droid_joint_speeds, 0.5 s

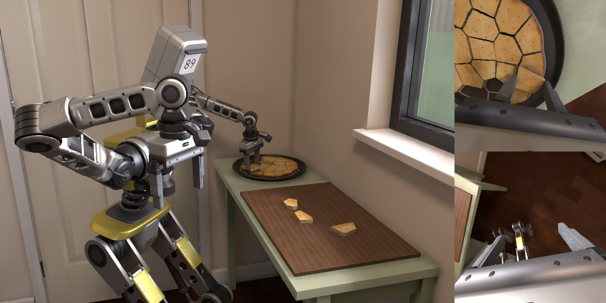R joints -12 125 35 98 -52 102 -146, 357 -345 317, 0 0 -100, -13 -99 0, 110. L joints 69 139 -91 121 -88 67 -32, 104 556 47, 2 8 -100, -25 -96 -8, 54. Torso joints 274. Base. Camera 815 -973 650, -46 84 -31, 88 47 -2

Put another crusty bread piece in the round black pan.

[0.00, 0.00, 0.00, 0.00, 0.00, 0.00, 0.00, 0.00, 0.01, 0.02, -0.02, -0.04, 0.02, -0.01, -0.10, 0.53, 0.000, 0.000, 0.000, 0.000]
